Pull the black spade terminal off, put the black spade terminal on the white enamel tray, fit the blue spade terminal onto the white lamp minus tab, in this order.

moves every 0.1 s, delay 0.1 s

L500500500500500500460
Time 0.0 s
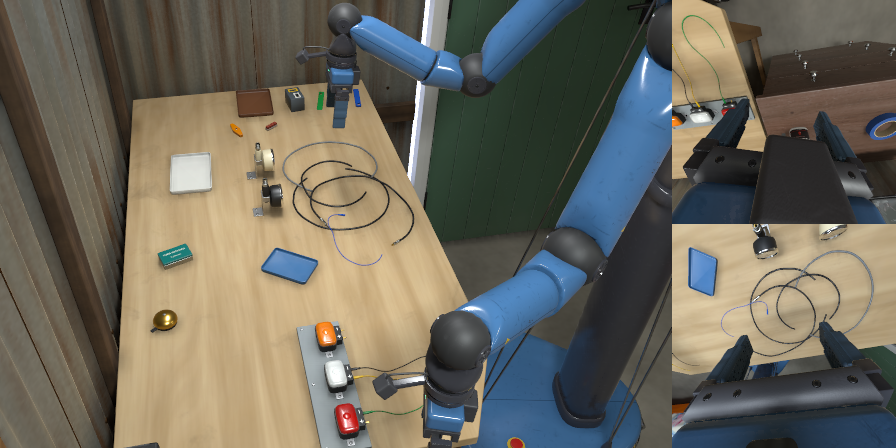C541 R501709590492599494485505599094e580677584 L536723382494600495488495401094e595680440

R503500499500499501500 L499500502500502500460
R507500496501498503500 L497501504499506501460
R515500491502495506500 L494503509498512502460
R524500486504491510500 L491504514497519502460
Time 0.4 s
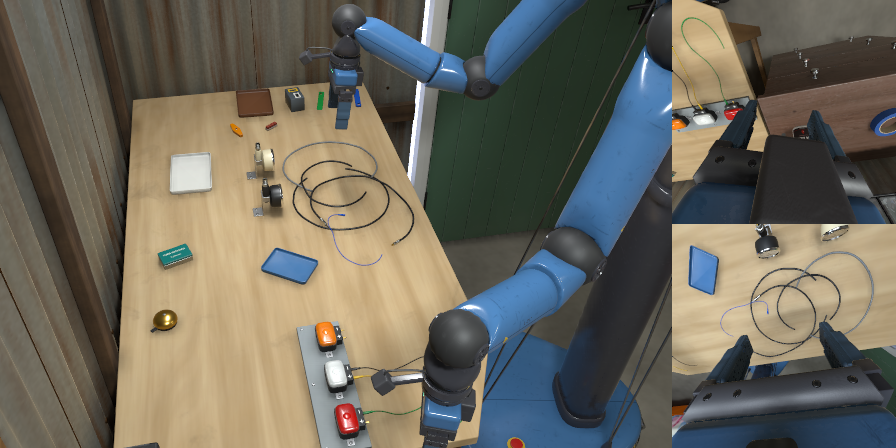C541 R503709588489599495482503598094e582679584 L535724383492600495481493402067e596680440

R532500483505489512500 L489506519495525502460
R538501480505488511500 L487507521494529503465
R541501480505487510500 L487508523493531503500
R542501480505486508500 L486507523493531503500
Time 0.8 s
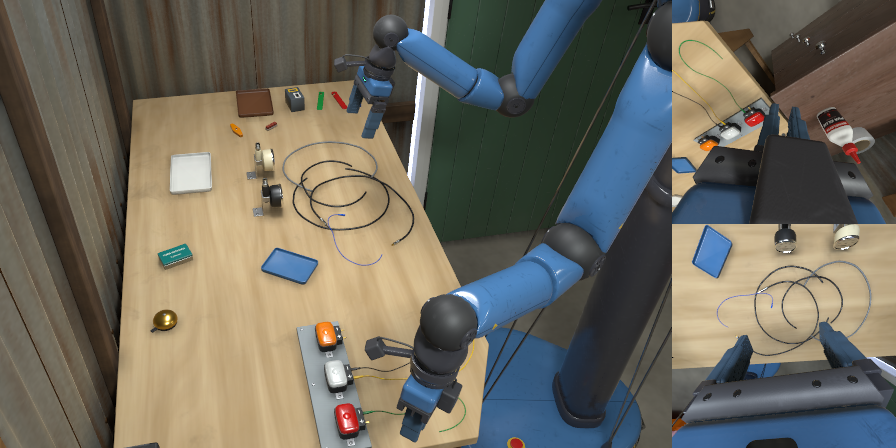C541 R517709580473596499466492594094e602687579 L530727391486599491445485418011e598683446

R540502482504487505500 L487508524492530502500
R536502485503488503500 L487508524491530502500
R528501489502491501500 L488508524491530502500
R518501492501494500500 L488507524491530501500
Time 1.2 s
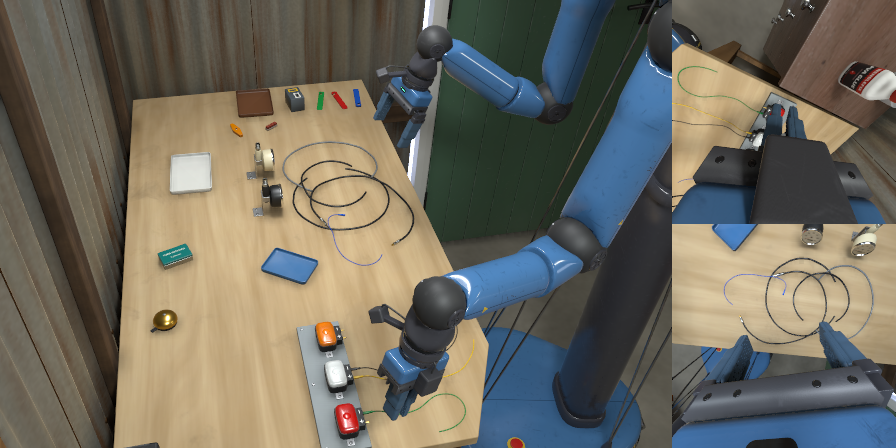C541 R534709573466594498450483585094e623691578 L524730402478597487415474454011e601686453

R509501496 L489508525491530500500
L489508525491531500500
R500500500 L491508526491530499500
R500500500 L492508526491530498500
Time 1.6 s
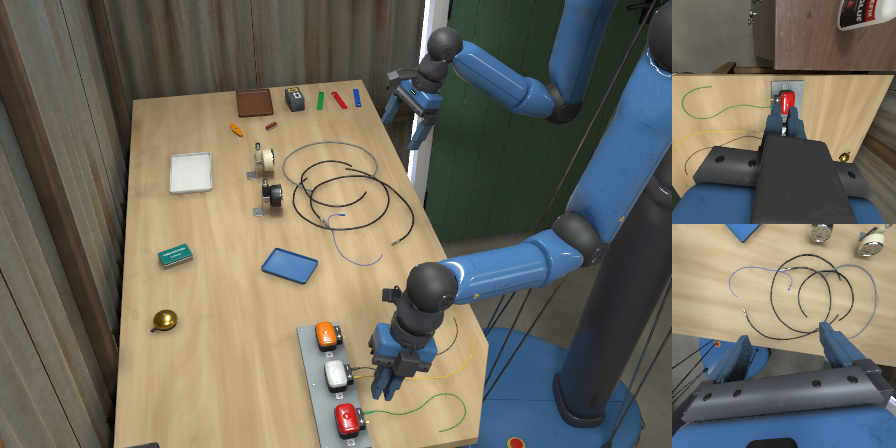C541 R538709572466594498447483583094e629691578 L519734413471595485404471501011e605688459

L492509527491531498500
L493509527492530497500
L495509528492530497500
L495508528492531497500
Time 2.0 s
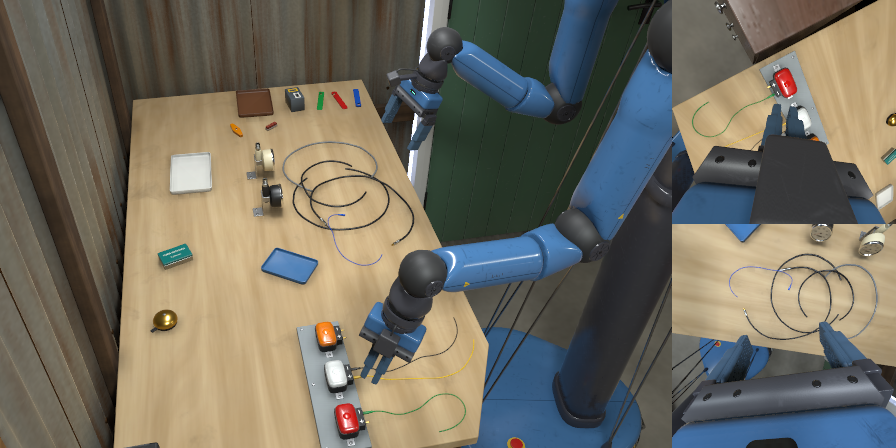C541 R538710572466594498447483583094e629691578 L516738425469594486414478547011e608689463

L495508527492531497500
L496509527493530497500
L497509528493530498500
L497509528492530498500
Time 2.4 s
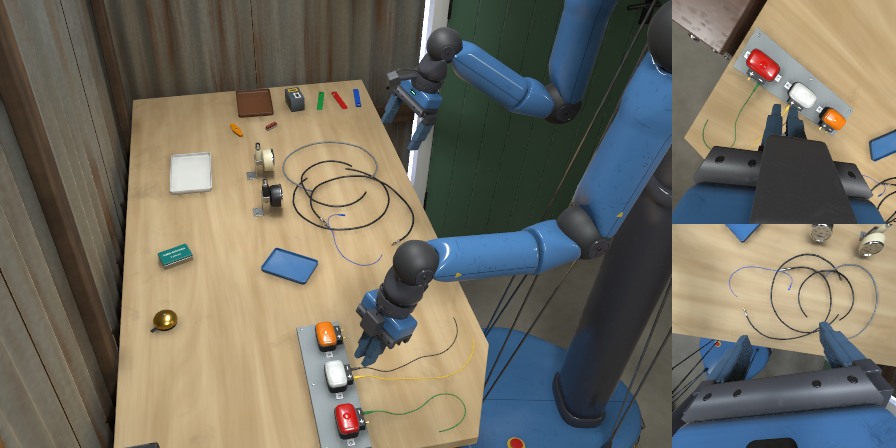C541 R538710572466594498447483583094e629691578 L514742437467594490445489583011e609689465

L498513524493526498500
L499519518494520499500
L499520511497512500500
L500517505499505500500
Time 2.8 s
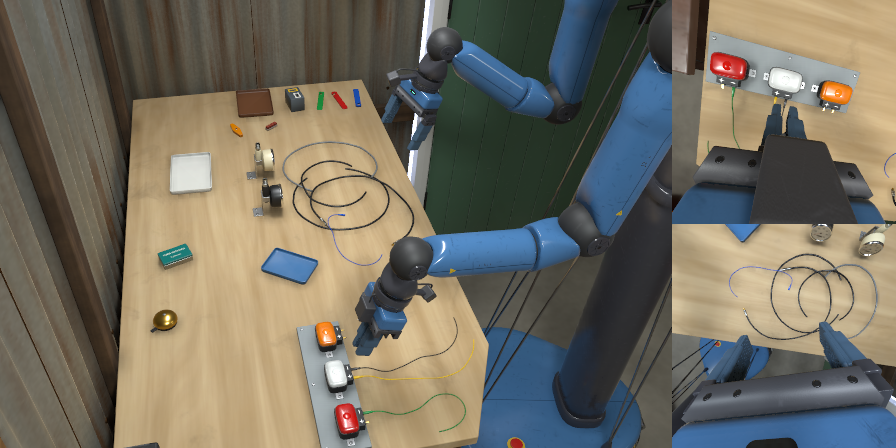C541 R538710572466594498447483583094e628691578 L513749446467594492477500597011e611690467

L500510501
hold
L500500500500500500500
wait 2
L501506500
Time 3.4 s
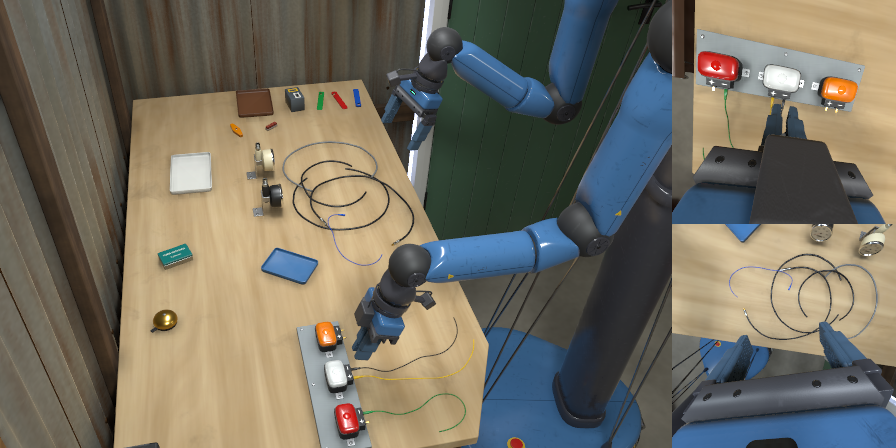C541 R538710572466594498447483583094e628691578 L513752447466594493480500598011e611690467

L502513500
L502517500
L502518500
L501516500
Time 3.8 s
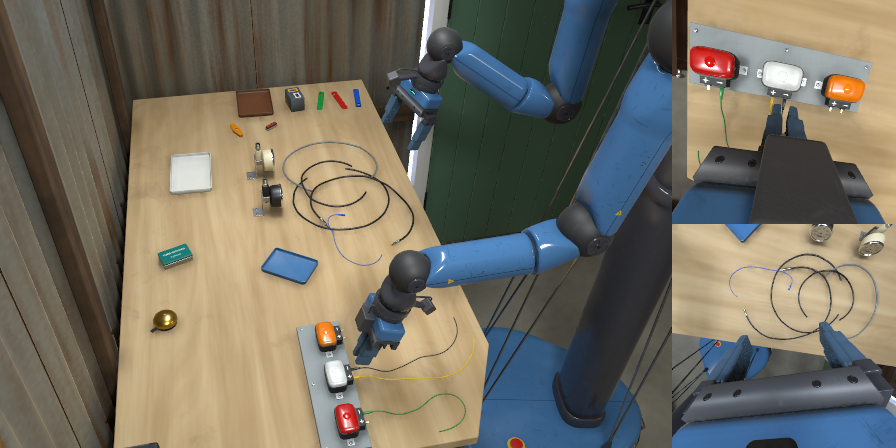C541 R538710572466594498447483583094e628691578 L513757447466594493480500598011e611690467

L499514500
L498512500
L499509500
L500505500
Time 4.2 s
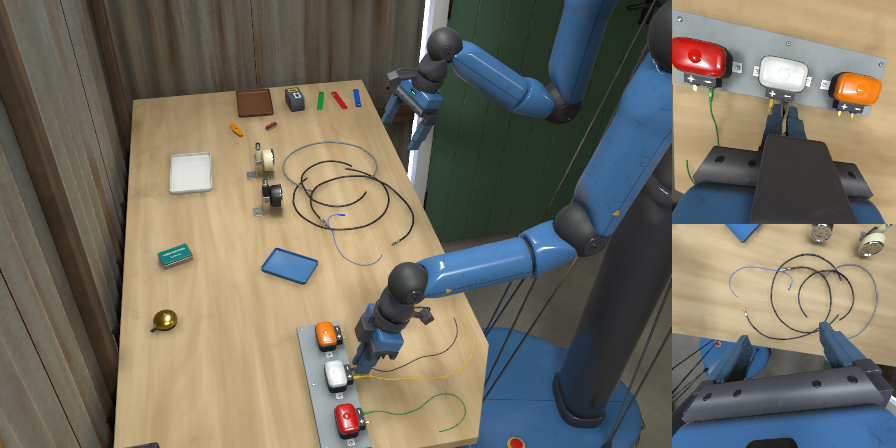C541 R538710572466594498447483583094e629691578 L513764447466594493480500598011e609689467

hold
hold
L500499500500500500490
hold
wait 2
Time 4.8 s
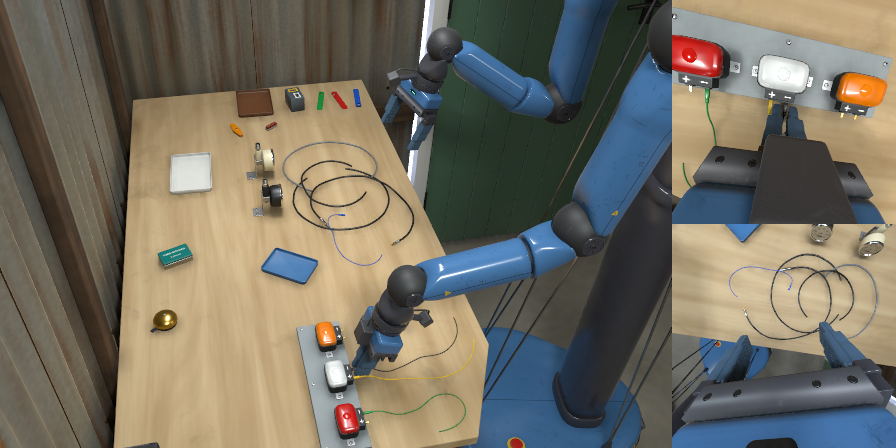C541 R538710572466594498447483583094e628691578 L513765447466594493480500598011e608689467

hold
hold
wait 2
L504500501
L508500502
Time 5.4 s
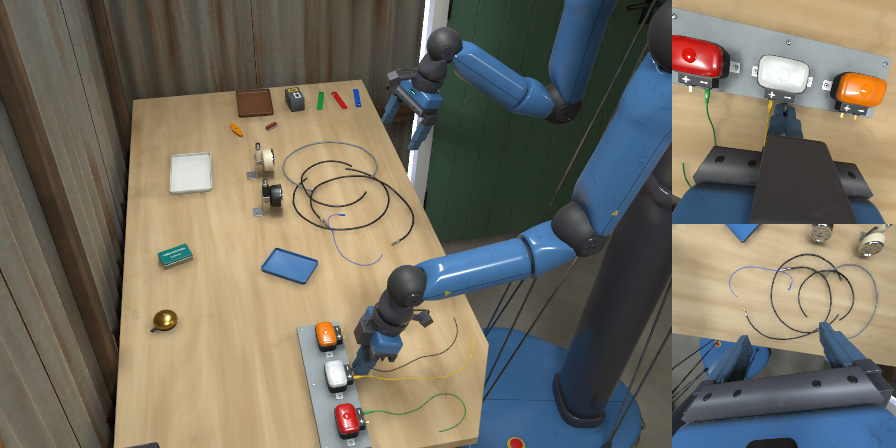C541 R538710572466594498447483583094e628691578 L513765447466594493480500598005e608689467

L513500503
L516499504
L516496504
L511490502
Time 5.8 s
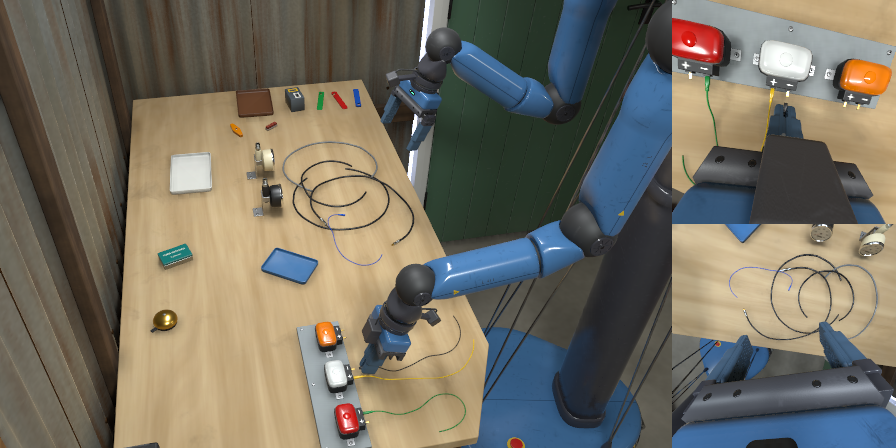C541 R538710572466594498447483583094e628691578 L518764448466594493480500598005e614690468

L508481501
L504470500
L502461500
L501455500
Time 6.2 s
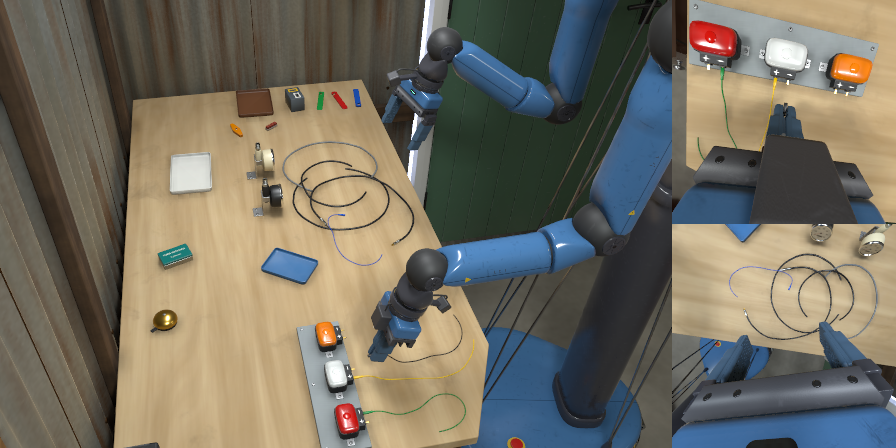C541 R538710572466594498447483583094e629691578 L521755449466594493480500598005e618691469

L500451500
L500451500
L499452500
L499453500
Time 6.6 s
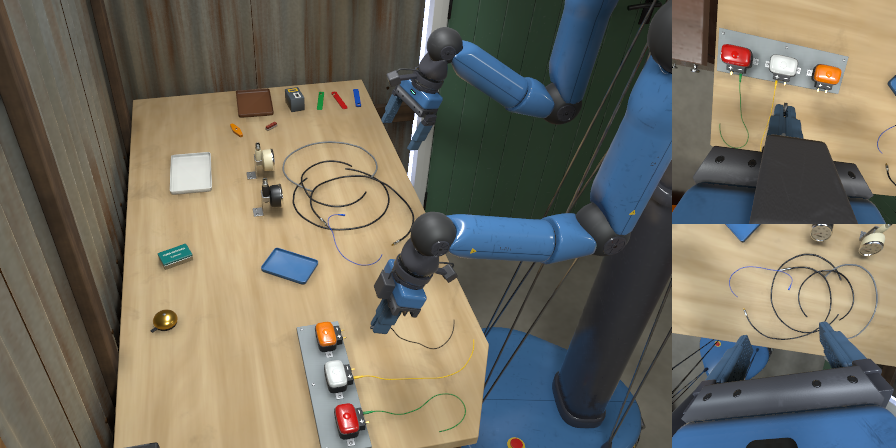C541 R538710572466594498447483583094e628691578 L521733449466594493480500598005e619691469

L498456500
L499462500
L499473500
L500483500
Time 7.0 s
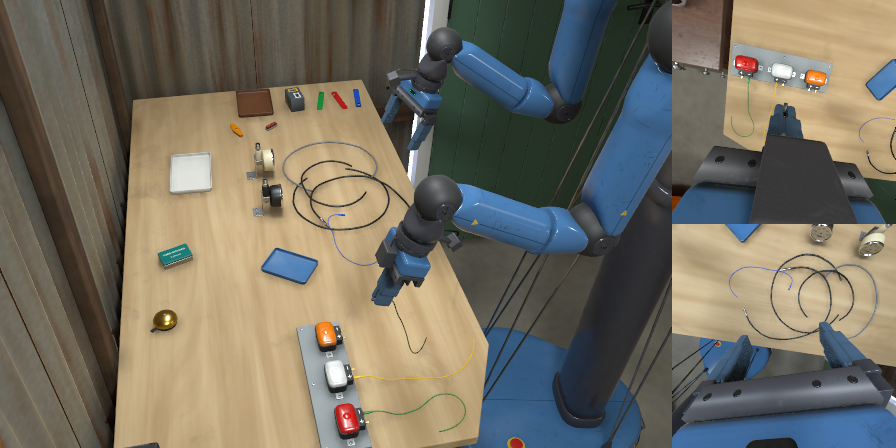C541 R538710572466594498447483583094e628691578 L521715449466594493480500598005e614690468

L500492500
hold
hold
hold
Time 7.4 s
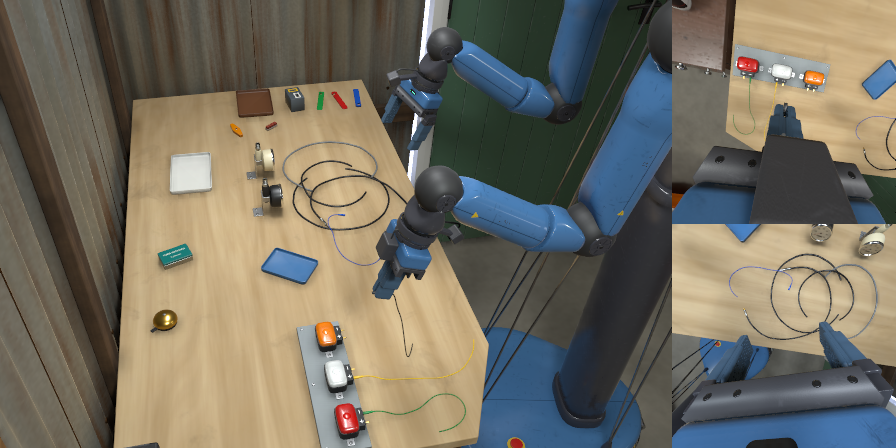C541 R538710572466594498447483583094e628691578 L521713449466594493480500598005e612690468

hold
hold
L500499500 B503497498
B507491496
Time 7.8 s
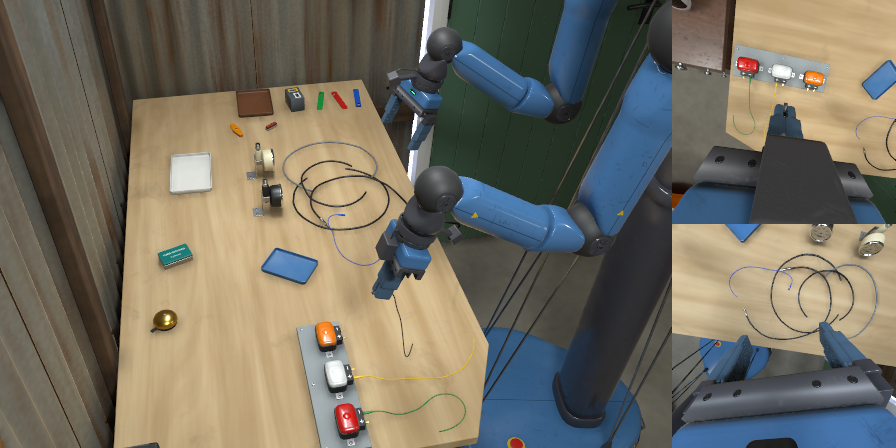C541 R538710572466594498447483583094e628691578 L521713449466594493480500598005e612690468

B512485494
B517479491
B521474488
B525469486
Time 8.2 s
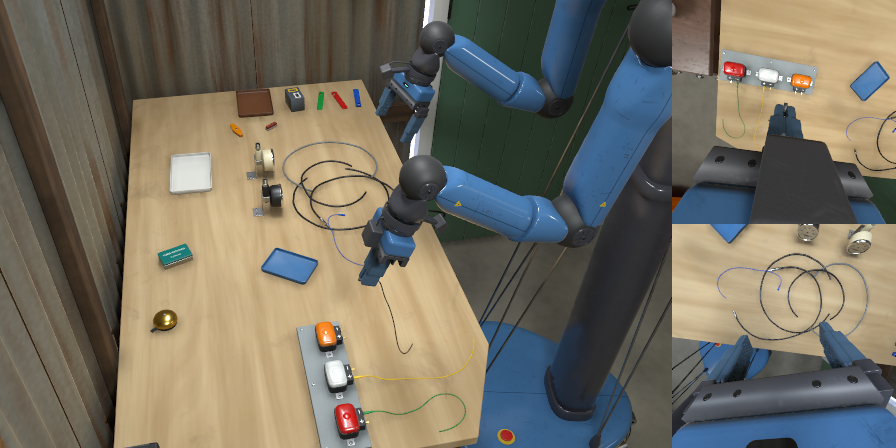C541 R533709581466594499449482584094e625691585 L513712459466594494482500598005e606690474

B528465485
B531461483
B533458482
B535455480
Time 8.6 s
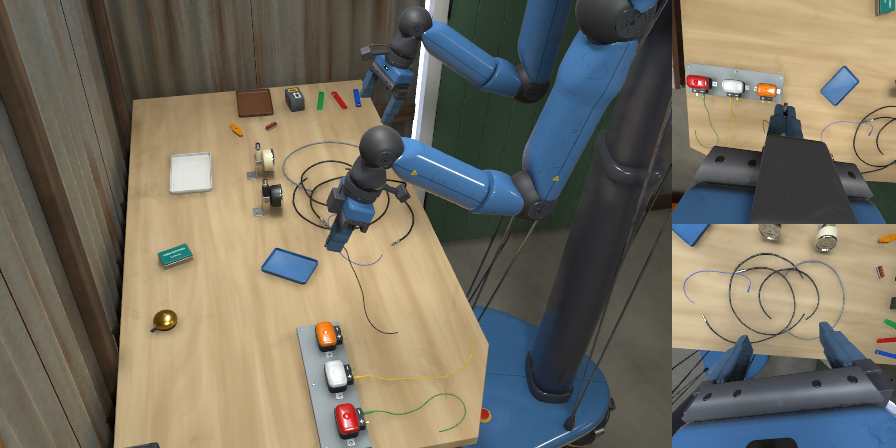C541 R523709603466594500453483587094e616691601 L497712482466594495487500599005e592690492

B536453479
B538452479
B538452479
B538452479
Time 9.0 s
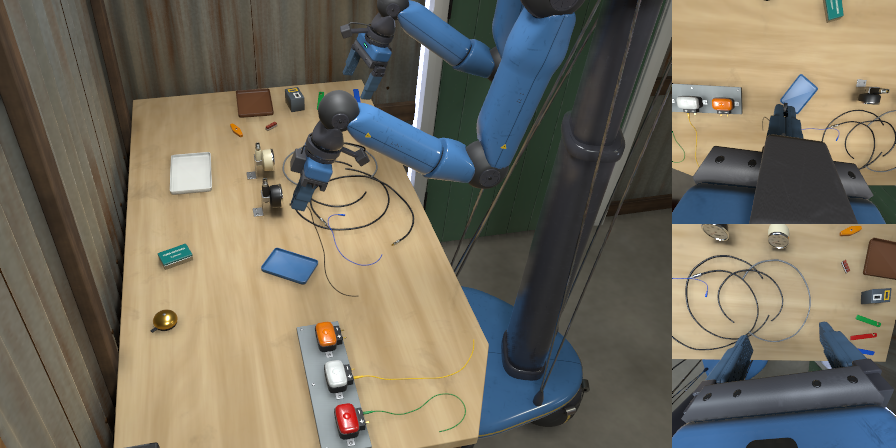C541 R513710633466594502459483589094e605691624 L479712513466594497493500600005e574690516

B536453480
B535455481
B533458481
B531462482
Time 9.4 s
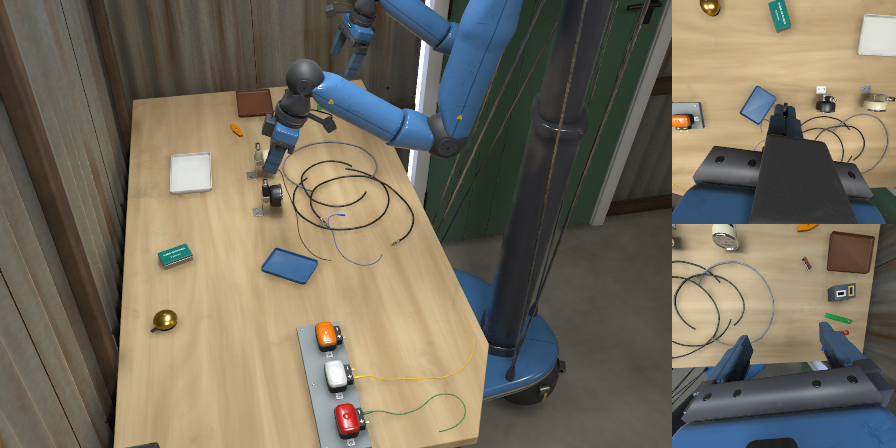C541 R504710662466594504464483592094e596691647 L463712544466594499499500600005e558690542

B527465485
B524470487
L501500498501500500500 B520475489
B516480491
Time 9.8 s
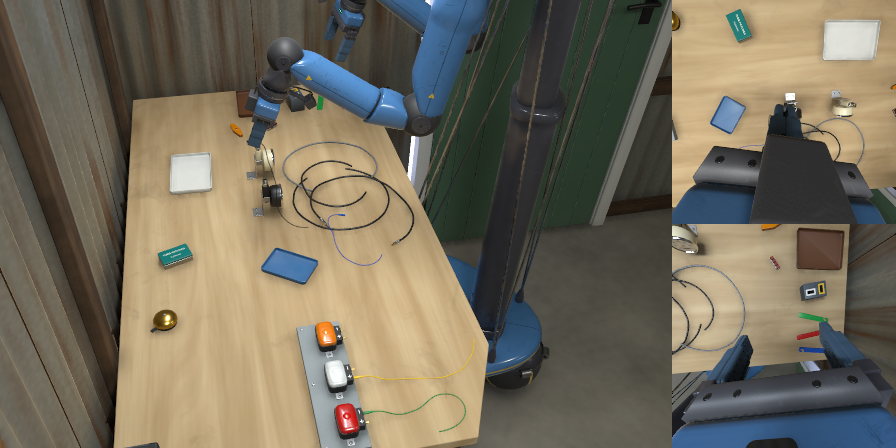C541 R499710685466594506469483594094e589691669 L452713570466594501504500600005e545690565

B511486494
B507492496
hold
hold
